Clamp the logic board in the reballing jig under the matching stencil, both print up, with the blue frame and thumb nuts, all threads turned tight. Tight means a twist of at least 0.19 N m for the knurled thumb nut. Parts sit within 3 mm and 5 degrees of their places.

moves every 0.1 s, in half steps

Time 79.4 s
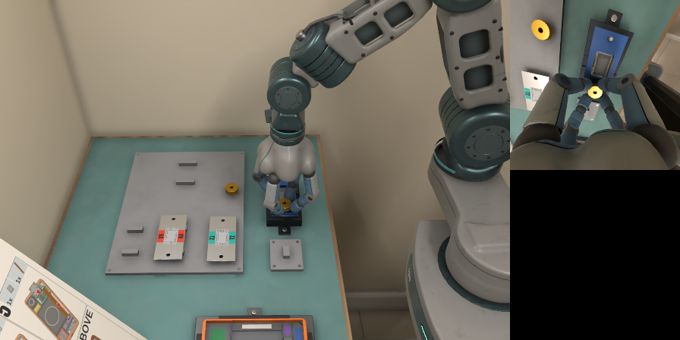C543 R516677423500600500583500444024t500480658i520500658m500523658r478500658e569563418

R500500500500606500500t500507497i493500495m500488495r509500495
R499502498500612500500t500509496i489500494m500486494r513500493
R500500500500616500500i490500495
R498500501500616500500
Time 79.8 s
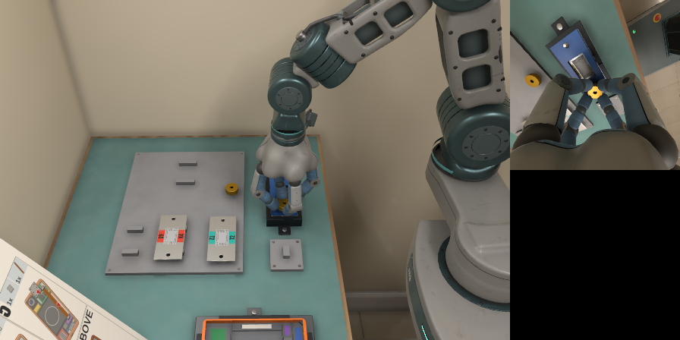C543 R516677422500600500517500401020t500481657i519500656m500521657r480500657e569563418

R497500499500616500500r511500495e498504501
R497500499500616500500m500487494
R498500501500614500500
R498500501500614500500
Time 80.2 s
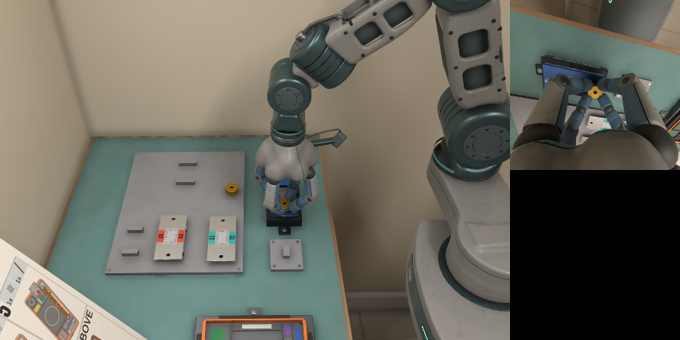C543 R516678422501600500439500421020t500481657i519500656m500520657r480500657e568563418

R498500501500616500500
R498500501500616500500
R496500502500616500500
R496500502500616500500e501502502
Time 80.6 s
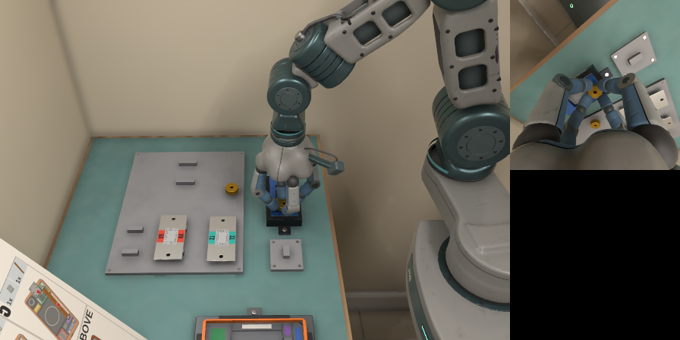C543 R516678422500600500400500491020t500481657i519500656m500520657r480500657e568562417

R496500502500616500500
R498500501500616500500
R498500501502616499500
R499500503502616499500
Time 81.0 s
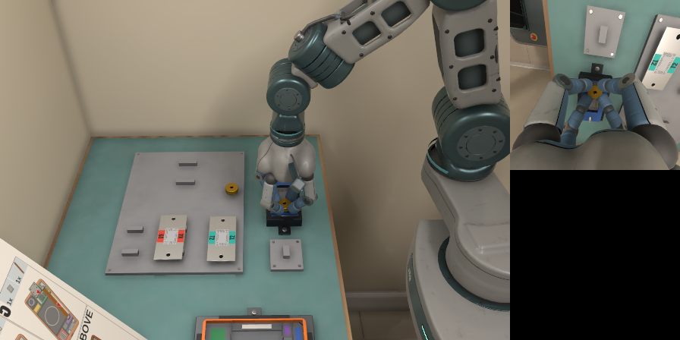C543 R516678422501600500426501567020t500481657i519500656m500520657r480500657e568562417

R499500503500614500500
R499500503500614500500t500509496i491499496m501487494r510499495
R499500503500616500500e501502502
R499500503502616499500
